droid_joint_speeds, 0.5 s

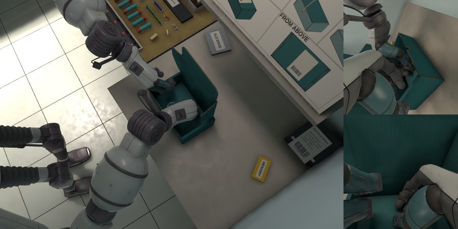R joints 43 32 -28 113 26 -69 57, 710 -119 28, 8 43 -90, 98 -19 0, 11, tips 21 42 153, 29 74 155, 6 72 153. L joints 94 41 -91 118 28 -49 10, 680 -17 87, 57 11 -81, -25 97 -4, 28, tips 22 -37 153, 30 -86 154, 6 -84 154. Torso joints 466. Base. Camera 613 -455 934, 6 33 -94, 94 -34 -6

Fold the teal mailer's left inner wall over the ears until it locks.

[0.00, 0.00, 0.00, 0.00, 0.00, 0.00, 0.00, 0.88, 0.000, 0.000, 0.000, 0.000, 0.000, 0.000, -0.001, 0.005, 0.002, 0.03, 0.05, 0.00, 0.04, 0.06, -0.01, -0.03, 0.82, 0.000, -0.007, -0.001, 0.000, 0.003, 0.000, 0.000, 0.003, -0.001, 0.000, 0.000, 0.000, 0.000]
